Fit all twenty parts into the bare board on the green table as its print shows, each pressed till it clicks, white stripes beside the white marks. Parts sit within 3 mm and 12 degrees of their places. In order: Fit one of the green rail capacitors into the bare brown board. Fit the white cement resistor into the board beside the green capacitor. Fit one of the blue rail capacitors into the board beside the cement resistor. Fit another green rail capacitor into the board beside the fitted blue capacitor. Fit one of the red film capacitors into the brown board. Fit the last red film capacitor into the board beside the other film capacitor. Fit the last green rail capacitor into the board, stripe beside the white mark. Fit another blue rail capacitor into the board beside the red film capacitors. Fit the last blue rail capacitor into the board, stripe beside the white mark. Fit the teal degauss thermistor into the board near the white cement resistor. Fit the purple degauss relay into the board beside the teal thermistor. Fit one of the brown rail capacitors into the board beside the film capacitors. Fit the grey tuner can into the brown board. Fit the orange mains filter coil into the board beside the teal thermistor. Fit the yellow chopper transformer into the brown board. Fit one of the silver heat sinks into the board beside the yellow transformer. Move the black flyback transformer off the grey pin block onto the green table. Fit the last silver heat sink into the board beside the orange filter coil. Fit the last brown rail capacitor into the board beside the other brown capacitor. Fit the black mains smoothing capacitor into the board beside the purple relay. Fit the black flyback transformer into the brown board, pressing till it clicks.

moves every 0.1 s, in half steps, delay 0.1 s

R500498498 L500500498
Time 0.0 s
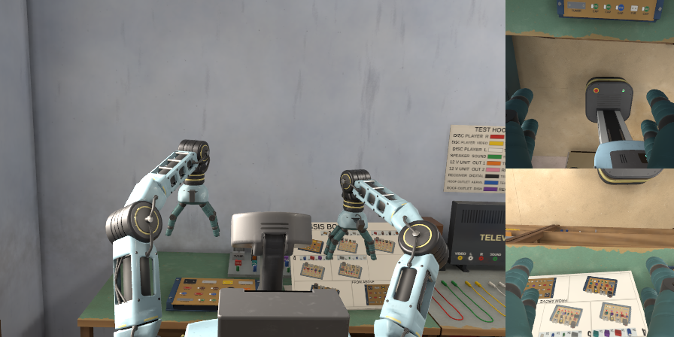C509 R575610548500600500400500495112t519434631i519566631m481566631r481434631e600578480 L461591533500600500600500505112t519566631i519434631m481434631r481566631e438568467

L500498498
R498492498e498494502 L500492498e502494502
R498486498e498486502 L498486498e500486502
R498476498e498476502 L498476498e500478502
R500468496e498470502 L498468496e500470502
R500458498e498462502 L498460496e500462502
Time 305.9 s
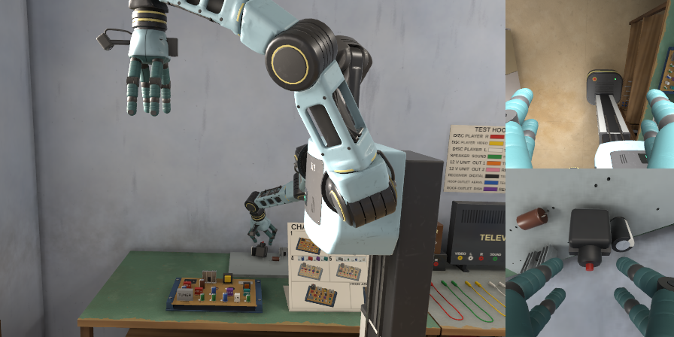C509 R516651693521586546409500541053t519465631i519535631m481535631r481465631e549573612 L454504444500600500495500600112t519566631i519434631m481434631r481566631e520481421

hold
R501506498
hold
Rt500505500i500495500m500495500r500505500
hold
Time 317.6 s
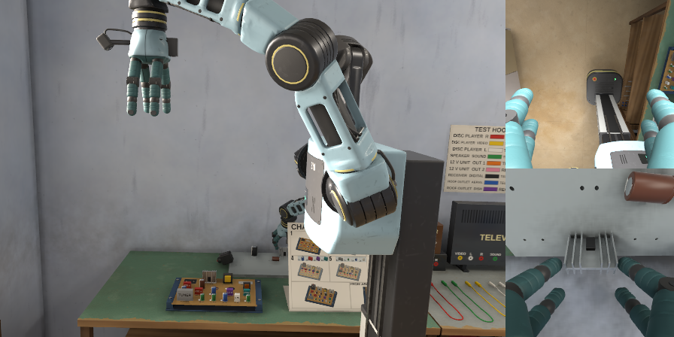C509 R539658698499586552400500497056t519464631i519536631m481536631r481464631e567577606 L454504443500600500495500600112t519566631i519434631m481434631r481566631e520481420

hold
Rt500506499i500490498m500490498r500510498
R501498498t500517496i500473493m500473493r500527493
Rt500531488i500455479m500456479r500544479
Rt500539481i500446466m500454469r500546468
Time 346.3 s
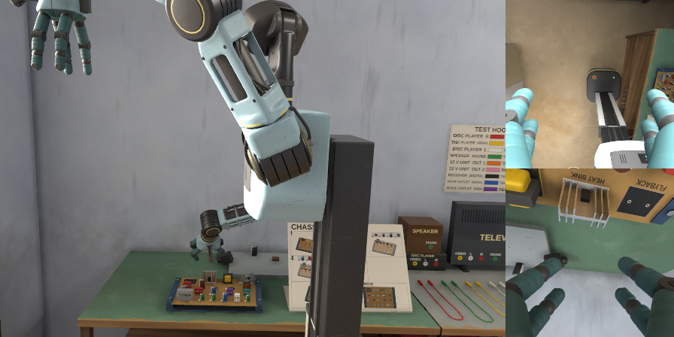C509 R461641620486573567403503477057t518463631i519537632m481536631r481464631e540573586 L416486443500600500495500600112t519566631i519434631m481434631r481566631e482463420

hold
hold
R508502502494500499500
R518504504486498496500
R530506509478498494500
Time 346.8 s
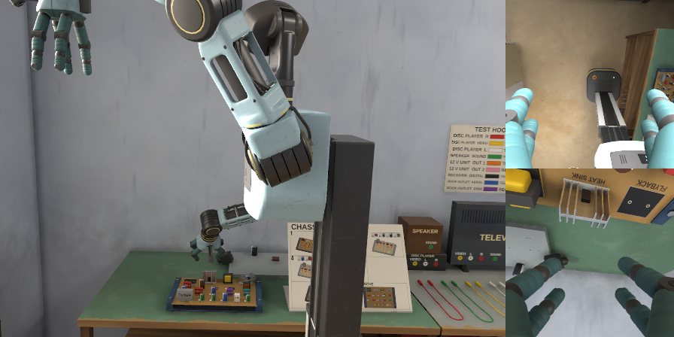C509 R461641620487574565403503477057t518463631i519537632m481536631r481464631e540573586 L415486443500600500495500600112t519566631i519434631m481434631r481566631e481463420

R536508510470496491500
R540510515464496490500
R544512516460494489500
R548514518456494487500
R549516516455494489500
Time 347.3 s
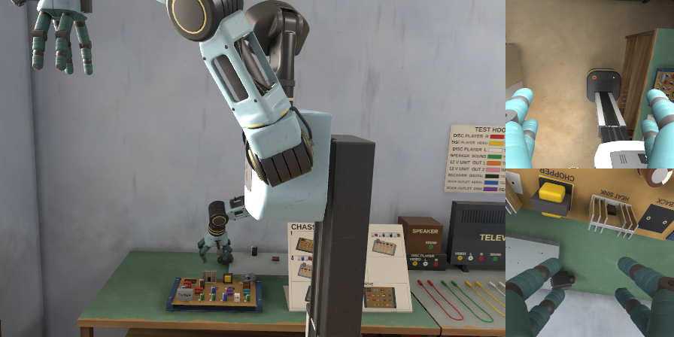C509 R467643622490586550404504474057t518463631i519537632m481536631r481464631e544567590 L416486443500600500495500600112t519566631i519434631m481434631r481566631e481463420

R552516515453496488500
R550516514453496488500
R550514514456496487500e496478521
R548516513456494487500e494494510
R549518512456494487500e488502509
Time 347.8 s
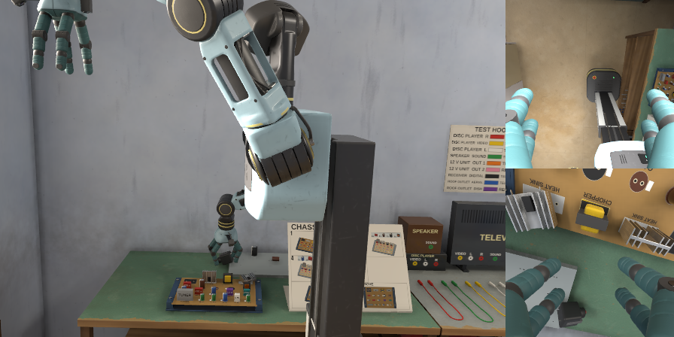C509 R478648625498598517405504468057t518463631i519537632m481536631r481464631e545559596 L416486443500600500495500600112t519566631i519434631m481434631r481566631e481463420

R550518510453494488500
R550518507453494488500
R550518507455496489500
R545516507460496489500
R541514506464496490500
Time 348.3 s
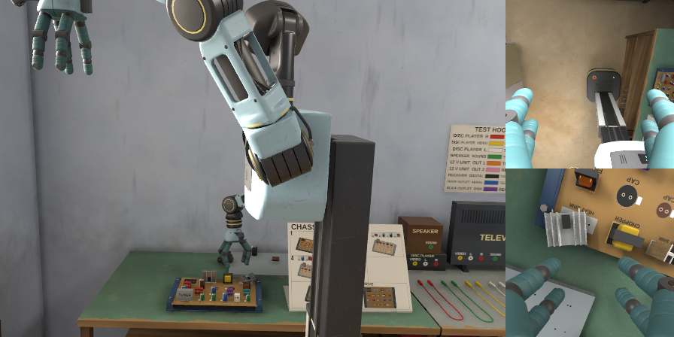C509 R488652627508599486407502463057t518463631i519537632m481536631r481464631e541559599 L416486443500600500495500600112t519566631i519434631m481434631r481566631e481463420

R533512504470496491500
R527508502478496494500
R516504501486498496500
hold
hold
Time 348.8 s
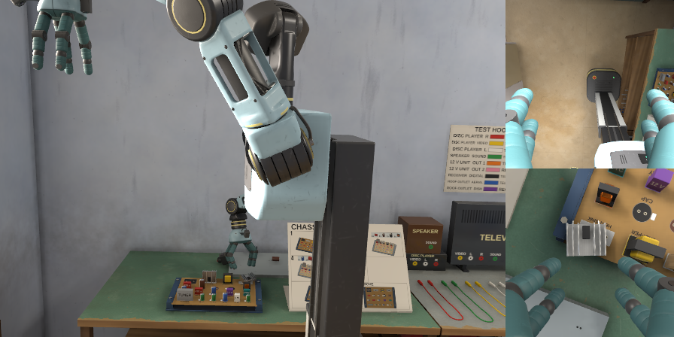C509 R494654628513594469408500461057t518463631i519537632m481536631r481464631e535561602 L416486443500600500495500600112t519566631i519434631m481434631r481566631e481463420

hold
hold
R505510496495500497500
R506520494490500494500
R507532493483500490500
R508538491480500487500
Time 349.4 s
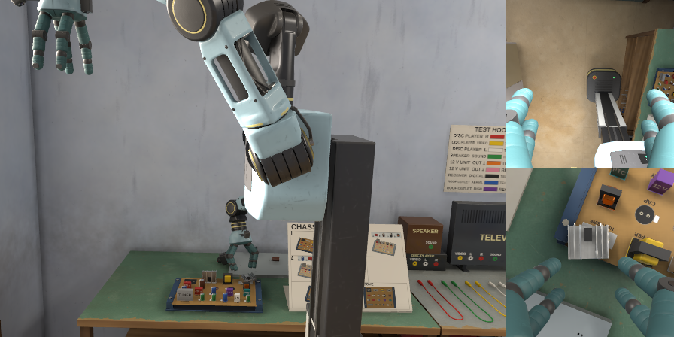C509 R495656627515592465408500461057t518463631i519537632m481536631r481464631e533562602 L416486443500600500495500600112t519566631i519434631m481434631r481566631e481463420

R509540489480500487500
R508536486481500488500
R508528486485500491500
R507520488488500493500
hold
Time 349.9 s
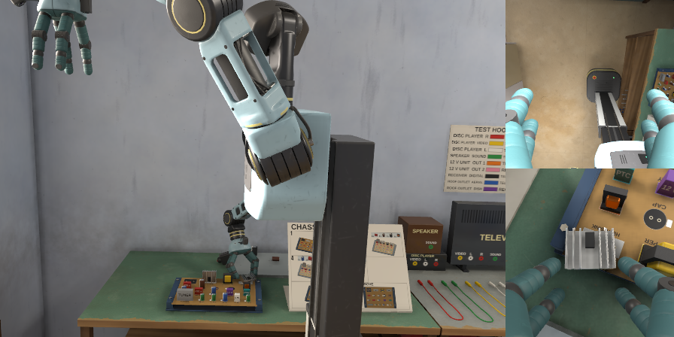C509 R496664625522585453408503461057t518463631i519537632m481536631r481464631e519568602 L415486443500600500495500600112t519566631i519434631m481434631r481566631e482463420

R503504495497500498500
hold
Rt500505500i500495500m500495501r500505501
hold
R501498498500500500500t500505500i500495499m500495500r500505500
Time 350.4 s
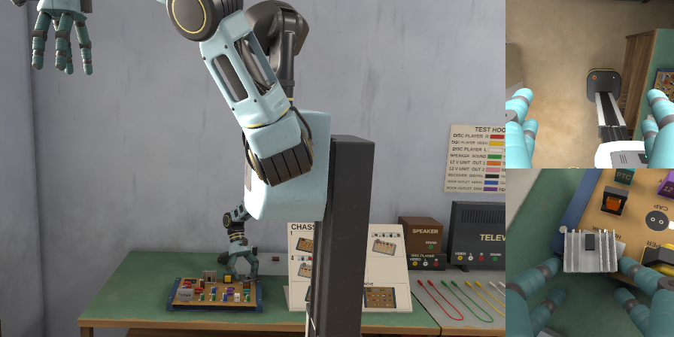C509 R497665624524584451408503461053t518466631i519535632m481534631r481466631e515569601 L416486443500600500495500600112t519566631i519434631m481434631r481566631e482463420

Rt500501500i500499500m500499500r500501500
Rt500504499i500493499m500494499r500506499
Rt500508499i500488498m500489498r500511498
hold
Rt500508498i500488497m500492498r500508498
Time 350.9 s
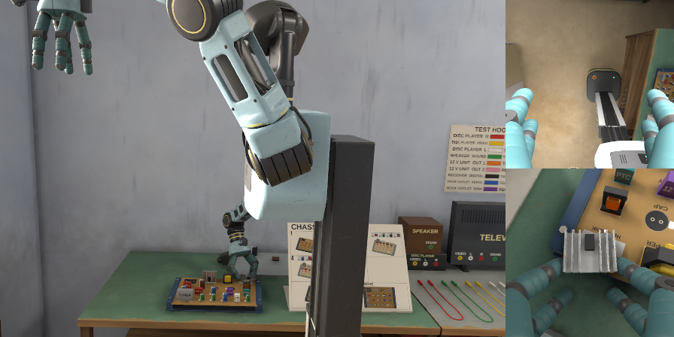C509 R496665624524584451408503461046t518469631i519531631m481527631r481473631e514569601 L416486443500600500495500600112t519566631i519434631m481434631r481566631e482463420

Rt500507499i500490498m500497500r500503500
Rt500505500i500492499m500501501r500499501
Rt500504500i500493499m500504501r500496501
Rt500503500i500495500m500505501r500495501
hold
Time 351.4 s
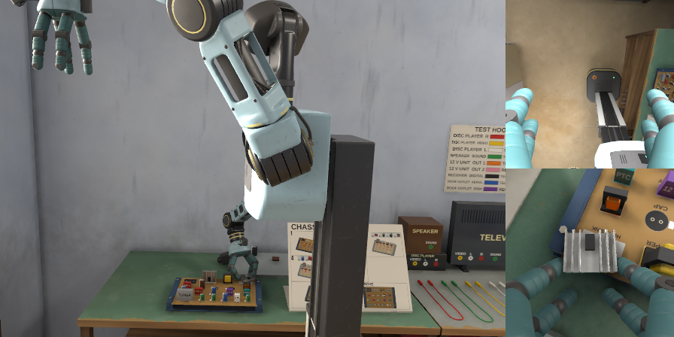C509 R496664624524584451408503461046t518469631i519532631m481523630r481478630e514569601 L416486443500600500495500600112t519566631i519434631m481434631r481566631e482463420

R503496499t500502499i500496499m500504500r500496500
R503492499i500496499m500503500r500497500
R503488499504502500500
R504484498512504503500t500504500i500494499m500499500r500501500
R504482498523506505500t500507499i500488498m500493499r500507499
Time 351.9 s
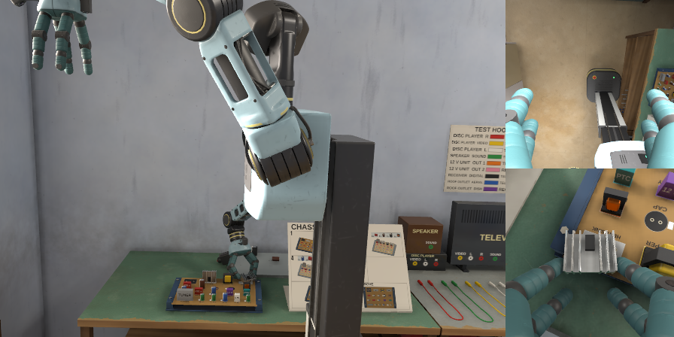C509 R497664625524584451408504462047t518469631i519532631m481527630r481473630e516569602 L416486443500600500495500600112t519566631i519434631m481434631r481566631e482463420

R506478499531508507500t500508499m500492499r500508499
R506476499537510509500i500488498
R506474499540512511500t500506499i500491499m500499500r500501500
R506472499543514510500t500505499i500492499m500503500r500497500
R504472500545514511500t500504500i500494499m500504501r500496501
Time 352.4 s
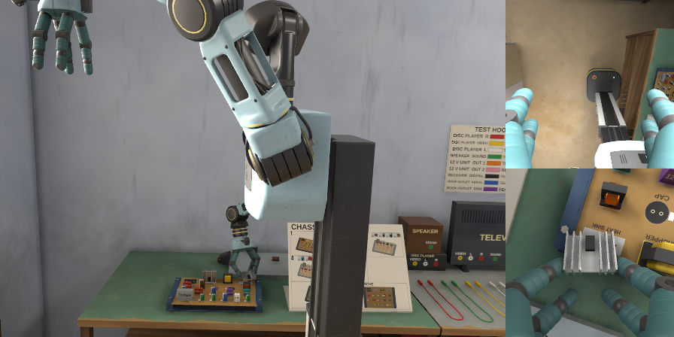C509 R497660625517594471405507468046t518470631i519532631m481520630r481480630e533563601 L416486443500600500495500600112t519566631i519434631m481434631r481566631e482463420

R504472500545514511500t500503500i500494499m500505501r500495501
R502474501544512513500i500495500e565486460
R502474501545512511500t500503499m500503500r500497500e558502444
R502476501545512511500i500496499m500502500r500498500e552516431
R502478504545514511500t500502499m500502500r500498500e544526421
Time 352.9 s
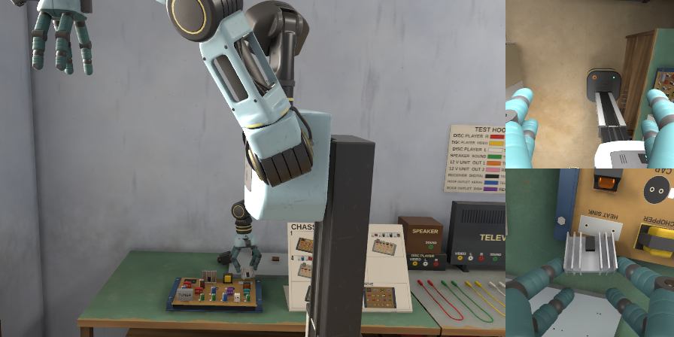C509 R497655626508600501402507480046t518469631i519532632m481526630r481474631e548558595 L416486443500600500495500600112t519566631i519434631m481434631r481566631e481463420

R501480506545514511500i500495499m500501500r500499500e536534414
R501482506546514509500t500505499i500490498m500496499r500504499e527534414
R501486506546512509500t500508499i500487498m500493499r500508499e520530421
R501490506544512508500m500492499
R500494504541512509500m500495499
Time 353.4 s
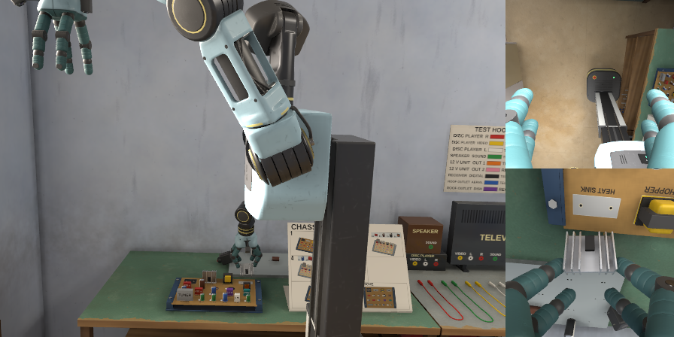C509 R497651629502595531401505491045t518470631i519531631m481523630r481478630e555564579 L416486443500600500495500600112t519566631i519434631m481434631r481566631e481463420

R501496503537510509500t500506500i500491499m500501500r500499500
R500500500531508507500t500504500i500493499m500504501r500497501
R501502498523506505500i500494499m500505501r500495501
Rt500503499m500504501
Ri500495499m500503500r500496500
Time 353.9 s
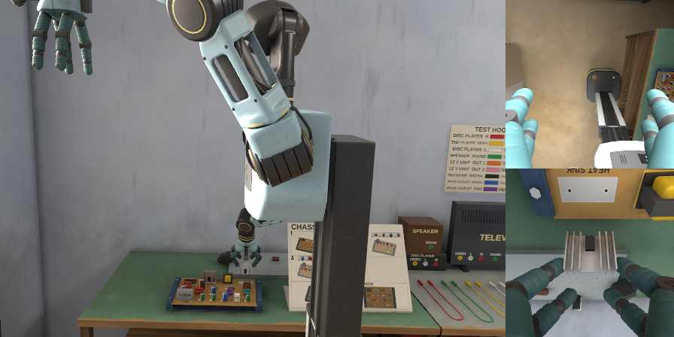C509 R497651630499587550400501497046t518469631i519532631m481523630r481478630e556568568 L416486443500600500495500600112t519566631i519434631m481434631r481566631e481463420

R501500498m500503500
Rt500503500i500496499r500497500
Ri500495499m500501500r500499500
R501498498t500506499i500490498m500495499r500505499
R501494494502500501500t500511498i500483497m500489498r500512498
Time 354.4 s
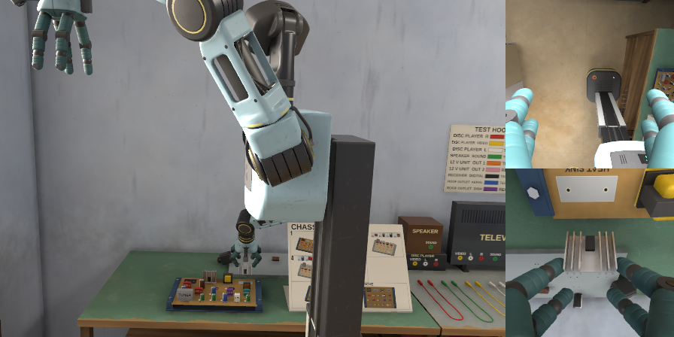C509 R497651630499585552400500498046t518469631i519532631m481526630r481474630e556569566 L416486443500600500495500600112t519566631i519434631m481434631r481566631e481463420

R502488489506500501500t500515496i500477494m500483495r500517495
R504486474513498501500
R504484460521498501500t500516497i500476494m500490497r500509497
R504490444526498500500t500515497m500496499
R504494437529500499500
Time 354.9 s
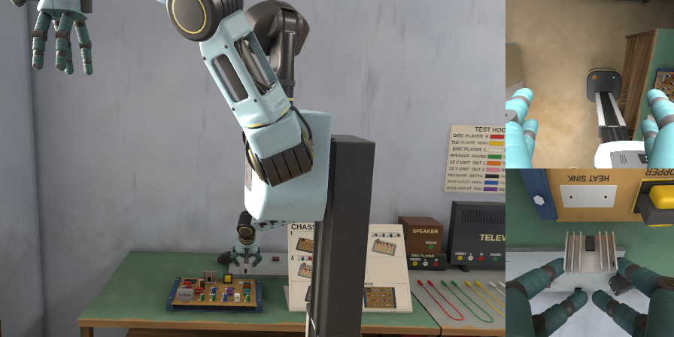C509 R497649626499581559400500498044t518471631i519531631m481509626r481491626e557569562 L416486443500600500495500600112t519566631i519434631m481434631r481566631e481463420

R503500438526500500500
R501502449522500502500
R500504465515498502500
R500504481509498501500
hold
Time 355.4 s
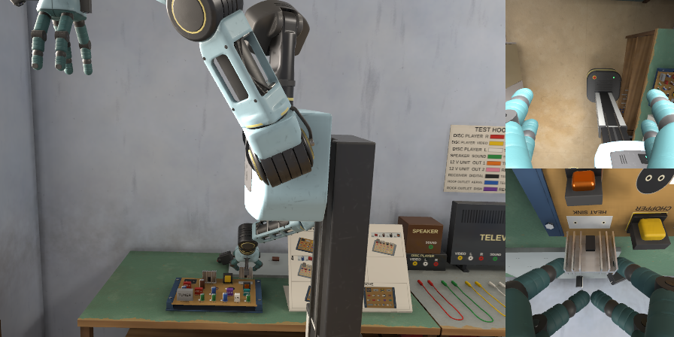C509 R498649616498571571400500497044t518471631i519531631m481508626r481492626e557570547 L416486443500600500495500600112t519566631i519434631m481434631r481566631e481463420

hold
R503500499
R503500499
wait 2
R503506499
R504512500
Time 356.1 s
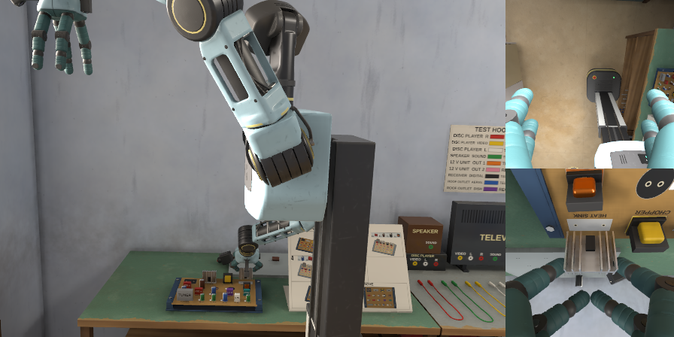C509 R498649615498570571400500497044t518471631i519531631m481508626r481492626e557570546 L416486443500600500495500600112t519566631i519434631m481434631r481566631e481463420

R503514502
R502514501
R502512501
R503510499
R503508499
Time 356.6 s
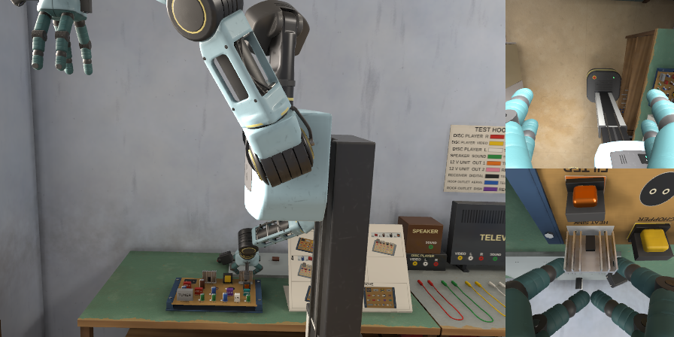C509 R498652615498570571400500497044t518471631i519531631m481508626r481492626e556571546 L416486443500600500495500600112t519566631i519434631m481434631r481566631e481463420

R501508498
R501508498
R503508499
hold
hold
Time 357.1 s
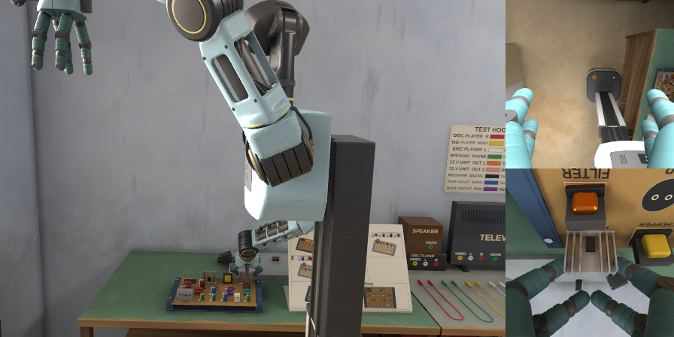C509 R498653615498570571400500497044t518471631i519531631m481508626r481492626e555572546 L416486443500600500495500600112t519566631i519434631m481434631r481566631e481463420

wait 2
R502504501t500519495i500469490m500495498r500505498
Rt501530488i500454478m500479488r500520488
R502508501t501539480i500444463m500470476r500530476
R503510499m500471477
R502514501t500540480i500442461m500471476r500529476
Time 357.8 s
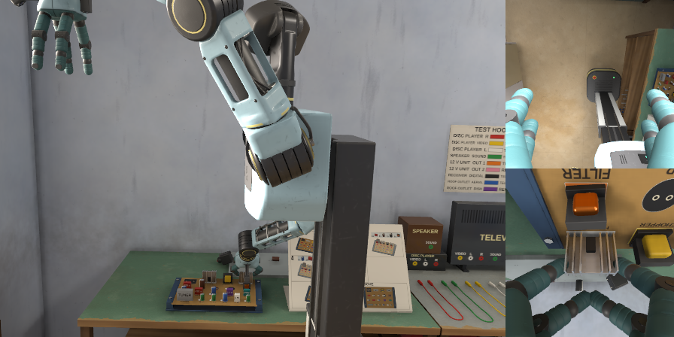C509 R498653615498570571400500497043t519472630i519531631m481505625r481495625e555572546 L416486442500600500495500600112t519566631i519434631m481434631r481566631e481463420

R502518501
R502520501
R503522502
R503522502
hold
